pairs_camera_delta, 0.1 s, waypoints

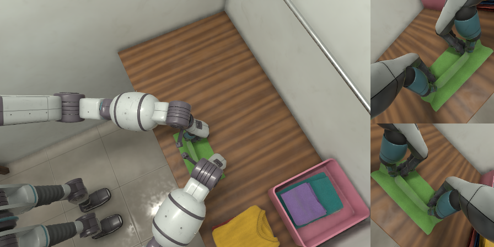R 89 203 1098, -23 49 84, 73 -48 49, 0, tips 21 47 154, 31 66 156, 6 66 155. L 23 64 1145, -30 35 89, -95 2 -32, 0, tips 22 -46 154, 32 -65 156, 6 -62 154. Base. Camera 1148, 0 -33 -94

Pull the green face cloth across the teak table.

R: position x=+14 y=-4 z=+3 rotation rx=+1.2 ry=+1.5 rz=-0.5 thumb thumb_x=+4 thumb_y=+35 thumb_z=-15 index index_x=-3 index_y=-24 index_z=-11 middle middle_x=+0 middle_y=-12 middle_z=-6 | L: position x=+12 y=-6 z=+5 rotation rx=-0.2 ry=+0.0 rz=+0.2 thumb thumb_x=+3 thumb_y=-34 thumb_z=-15 index index_x=-4 index_y=+24 index_z=-11 middle middle_x=+0 middle_y=+9 middle_z=-5 | base forward=+0 left=+0 turn_left=+0.0
